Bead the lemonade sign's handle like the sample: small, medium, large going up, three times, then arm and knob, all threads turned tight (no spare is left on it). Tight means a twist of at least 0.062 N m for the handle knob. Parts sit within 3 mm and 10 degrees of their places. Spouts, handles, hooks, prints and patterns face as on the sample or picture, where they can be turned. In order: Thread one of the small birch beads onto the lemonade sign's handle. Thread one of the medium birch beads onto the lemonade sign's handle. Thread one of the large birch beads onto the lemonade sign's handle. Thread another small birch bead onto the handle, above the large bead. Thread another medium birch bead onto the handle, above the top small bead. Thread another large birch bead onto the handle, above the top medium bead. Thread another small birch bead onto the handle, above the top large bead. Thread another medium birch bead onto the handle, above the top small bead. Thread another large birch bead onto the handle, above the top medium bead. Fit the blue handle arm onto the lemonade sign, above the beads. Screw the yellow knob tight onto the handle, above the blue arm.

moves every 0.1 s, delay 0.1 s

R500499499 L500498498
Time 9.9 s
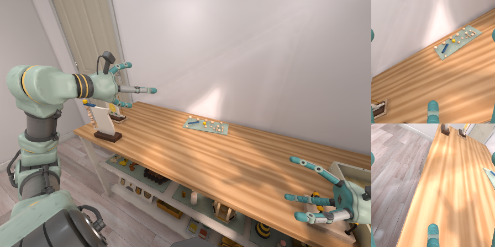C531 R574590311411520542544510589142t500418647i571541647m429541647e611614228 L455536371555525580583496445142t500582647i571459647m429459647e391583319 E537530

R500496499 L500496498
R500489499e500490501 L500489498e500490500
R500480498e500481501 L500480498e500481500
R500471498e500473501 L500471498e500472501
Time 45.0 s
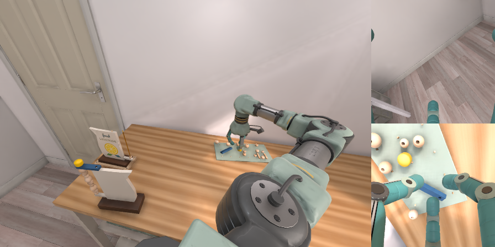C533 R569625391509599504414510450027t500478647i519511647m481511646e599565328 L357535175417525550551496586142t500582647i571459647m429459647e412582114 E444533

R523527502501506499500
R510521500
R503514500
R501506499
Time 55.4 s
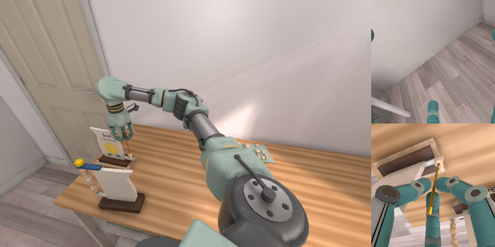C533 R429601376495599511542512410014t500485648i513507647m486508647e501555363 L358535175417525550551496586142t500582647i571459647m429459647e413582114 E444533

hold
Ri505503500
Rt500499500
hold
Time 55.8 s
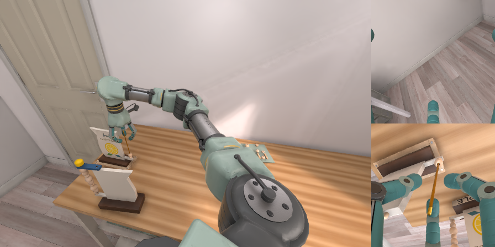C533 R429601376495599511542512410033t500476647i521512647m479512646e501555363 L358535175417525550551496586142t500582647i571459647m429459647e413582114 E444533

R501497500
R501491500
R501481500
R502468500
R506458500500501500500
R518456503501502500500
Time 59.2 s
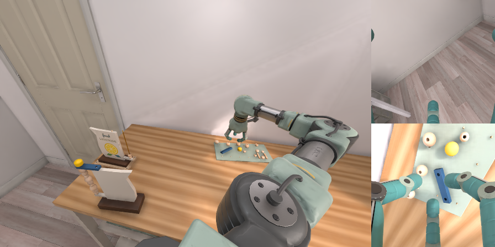C533 R571623403511595528469530410033t500476647i521512647m478512646e601564326 L357534175417525550551496586142t500582647i571459647m429459647e412581114 E444533

R555524509503509500500e505514490
R538527506502507500500e502513494
R520526504e499511499
R508519502501502500500e498508502
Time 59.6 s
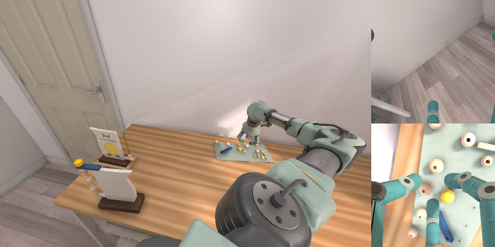C533 R588632406513595529460532414033t500476647i521512647m478512646e602569323 L357535175417525550551496586142t500582647i571459647m429459647e411582114 E444533

R502511502
hold
hold
hold
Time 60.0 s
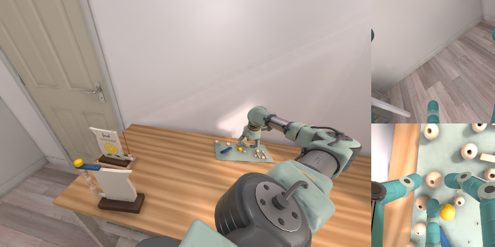C533 R589636407514595529459532415033t500476647i521512647m478512646e602570323 L357535175417525550551496586142t500582647i571459647m429459647e412582114 E444533

hold
hold
hold
R499499498
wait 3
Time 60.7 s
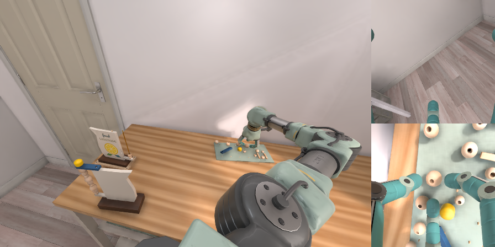C533 R588636407514595530459533415033t500476647i521512647m478512646e602570323 L357535175417525550551496586142t500582647i571459647m429459647e412582114 E444533

R502503500
R503507501500501499500
R503511503
R503513504
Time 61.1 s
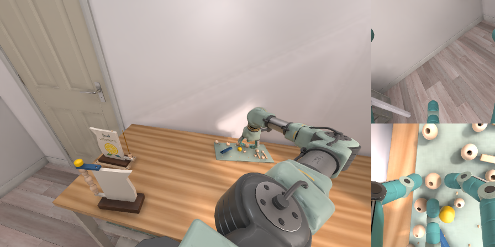C533 R589638407515594529459533415033t500476647i521512647m478512646e601571324 L357535175417525550551496586142t500582647i571459647m429459647e412582114 E444533

R502511504
R502508502
hold
R501501499
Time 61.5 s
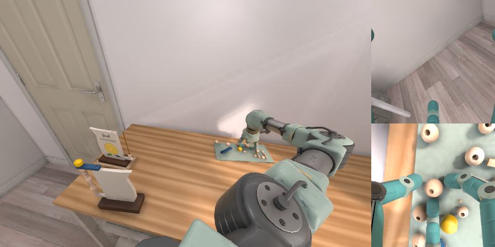C533 R590641408515594529459533415033t500476647i521512647m478512646e600571325 L357535175417525550551496586142t500582647i571459647m429459647e412582114 E444533

Rm501500500
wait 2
Rt500505500i496498500m503498501
hold
Rt500505500i495498500m504498500
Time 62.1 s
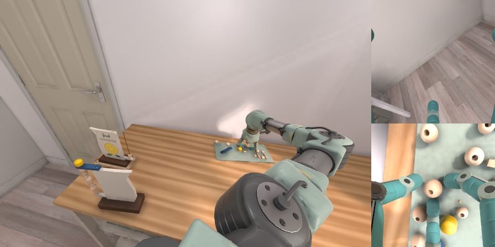C533 R590642409515594529459533415029t500478647i520511647m480511646e600571325 L357535175417525550551496586142t500582647i571459647m429459647e412582114 E444533

Rt500505500i495498500m505498500
Rt500505500i496498500m505498500
Rt500503500i498499500m502499500
Rt500503498i496497498m504498498
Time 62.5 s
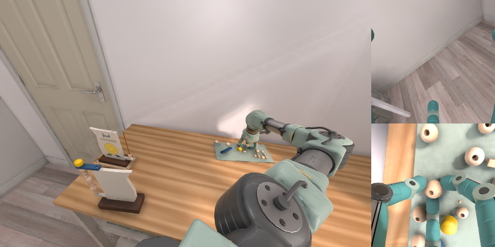C533 R590642409515594529459533415021t500482647i516509647m483509647e600571325 L357535175417525550551496586142t500582647i571459647m429459647e412582114 E444533

Rt500504498i494497497m505497497
R501496500i495497497
R501489500m504498498
R498479499500499501500e502497498
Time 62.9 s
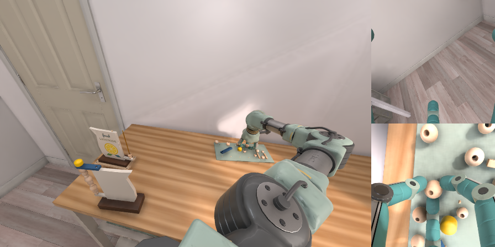C533 R590642408515594529459533415020t500483647i516509647m484509646e600571325 L357535175417525550551496586142t500582647i571459647m429459647e412582114 E444533

R493469498500497501500e503495497
R481464495500494500500e503492497
R463465492500491500500e501489501
R447469489500489500500e499487504
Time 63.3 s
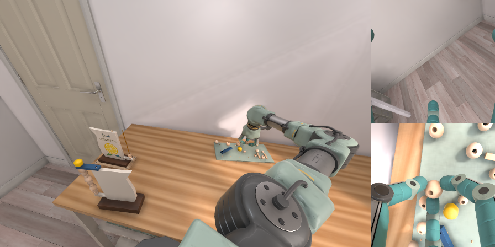C533 R586632408513595530462533413020t500483647i516509646m484509646e601569324 L357535175417525550551496586142t500582647i571459647m429459647e411582114 E444533

R438473487500488500500e495487510
R435475486500487500500e493489512
R434476485500487500500e489489517
R434477486500488500500e486491520
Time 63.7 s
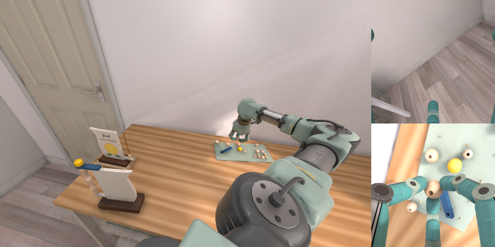C533 R569624404510594531473533410020t500483647i516509646m484509646e600566327 L357535175417525550551496586142t500582647i571459647m429459647e412582114 E444533

R434477485500488500500e483491523
R434477486500488500500e481491525
R434476486500488500500e476492528
R434477486499487500500
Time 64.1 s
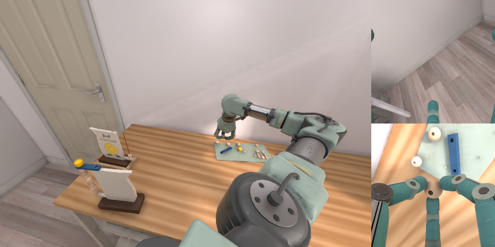C533 R544616399505594533487533407020t500483647i516509646m484509646e593562336 L357535175417525550551496586142t500582647i571459647m429459647e412582114 E444533

R434476486499487500500
R434476486500487501500
R435477485500488501500
R434476485500488501500
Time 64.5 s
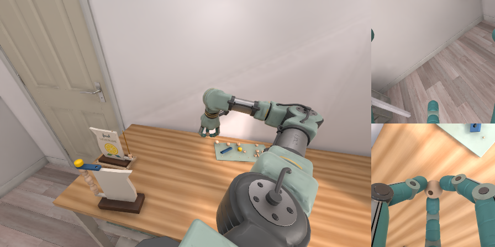C533 R524609395501594533500533406020t500483647i516509646m484509646e586560343 L357535175417525550551496586142t500582647i571459647m429459647e412582114 E444533

R434476485500488500500
R434476486500488500500
R434477486500488500500
R434477486500488500500
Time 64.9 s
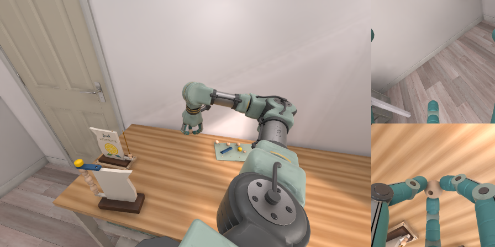C533 R499601390496594533514533407020t500483647i516509646m484509646e567556356 L357535175417525550551496586142t500582647i571459647m429459647e412582114 E444533

R434476486500487500500t500504498i496499498
R435476486500487501500
R435476486500488501500e441485516
R435476486500488501500e439484513
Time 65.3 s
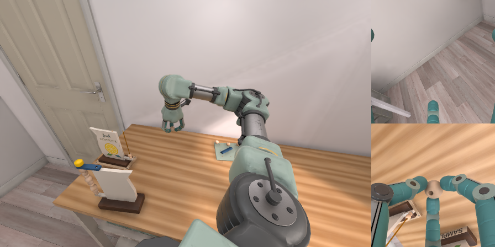C533 R477593386491595531528533410020t500483646i516510646m484509646e549553363 L357535175417525550551496586142t500582647i571459647m429459647e412582114 E444533

R434476486500488500500e438481509
R434476486500487500500e438484506
R434477486500487500500e437485502
R435478486500488501500
